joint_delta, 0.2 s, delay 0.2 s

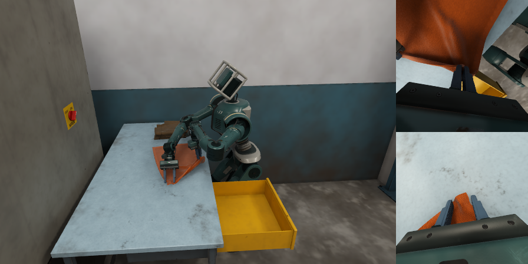R joints 73 -19 -93 47 -84 42 -25, 468 293 817, 5 68 -74, 99 -13 -5, 42. L joints 88 58 -84 139 97 -95 12, 276 193 909, -10 2 -100, -93 -35 8, 5. Torso joints 328. Base. Camera 448 1542 1686, -11 -91 -41, -99 13 -1

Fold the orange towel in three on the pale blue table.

R500500493508495500511485 L500500500499501500498495 B500500500
